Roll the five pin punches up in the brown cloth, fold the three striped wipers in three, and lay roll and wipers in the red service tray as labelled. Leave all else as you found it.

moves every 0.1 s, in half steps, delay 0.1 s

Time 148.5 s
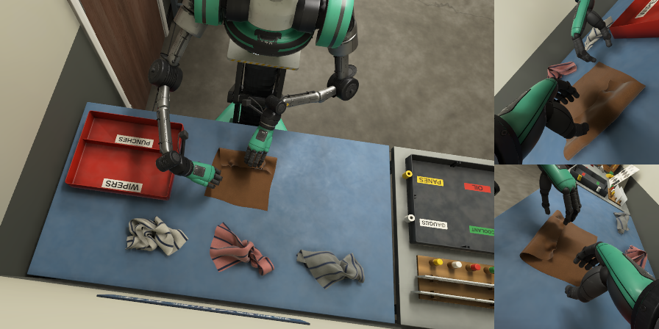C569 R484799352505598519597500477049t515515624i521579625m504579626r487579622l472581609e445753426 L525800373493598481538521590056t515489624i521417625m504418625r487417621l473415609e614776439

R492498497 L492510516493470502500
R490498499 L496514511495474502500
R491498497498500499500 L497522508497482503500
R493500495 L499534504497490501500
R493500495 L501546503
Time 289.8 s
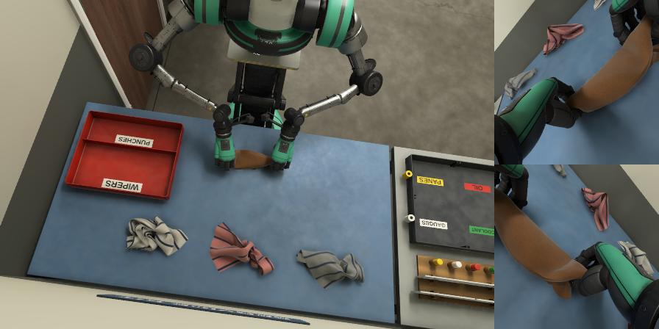C569 R504814371500600497514497401015t514534623i521565626m504564625r488558622l472560610e428749440 L549815371499600497528503596001t516456621i522438625m504442625r487446622l472443609e633765437

Rt502509498i500490497m501496499r500499499l500499500 L499504502l500501500
R499502502t501505499i499492498m500497499 L499502502
R499496502r500499500 L499496502
R500490500 L499490502
R500484500t501508498i500492498 L500482500
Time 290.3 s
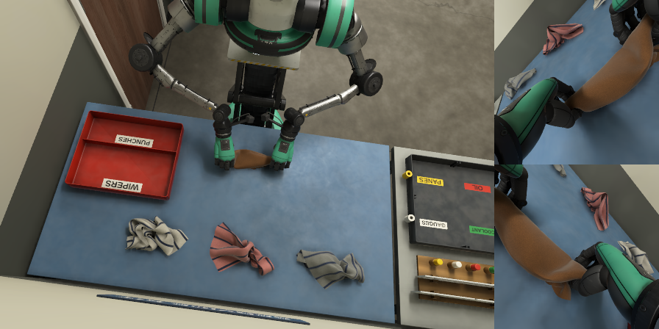C569 R503814371500600498514498401017t515532624i521565626m504563625r488557622l472559610e428749440 L549815372499600498529503596001t516456621i522438625m504442625r487446622l472444609e633765437

R502482501t501509498i500492498 L500478500
R500480500t501508498i500494498m500498500 L500478500
R500480500t500507498i500496499 L498478499t502478489i498518493
R500480500t500507498i500496499m500498500r500499500l500499500 L500478500
R500480500t500507497i500495498m500498499 L499478502
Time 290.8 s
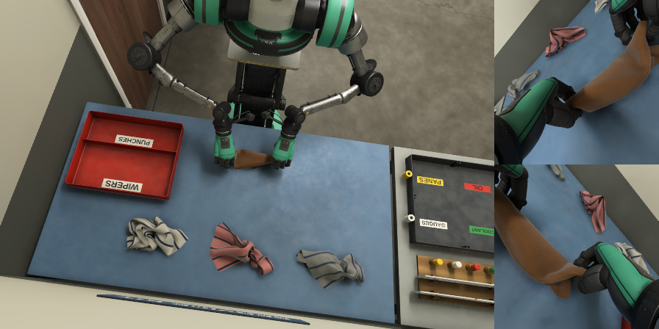C569 R503809371500600498514498401004t516540622i521558625m504560625r488557622l472559610e427747440 L549810372499600498529503596000t516456622i521438625m504443625r487446622l472444609e633764436

R500480500t501508497i500493498m500497499r500498500l500498500 L500480500m501507497
R500478500t501509497 L500480500
R500482500t501510496i499492497m500497499 L500482500
R500486500t501511496i499491497 L499486502
R499492502t501513495m501496499r500499500
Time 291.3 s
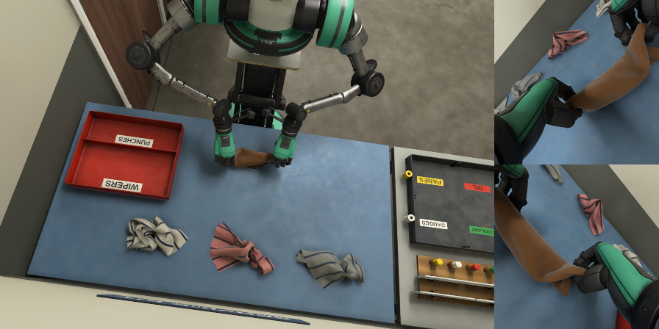C569 R503805371500600498514498401002t516541622i521558625m504559624r488555622l472557610e426746439 L549806371499600497529503596000t516455622i521438625m504443625r487446622l472444609e633763435

Rt501514495i500490497
Rt502515494i500489496m500496499l500499500
Rt502516493i499488495m500495498r500499500
Rt502518492i499487495m500494498l500498500
Rt502519492i499486495r500499500
Rt502520491
Rt502521490i499484494m500494497r500499500
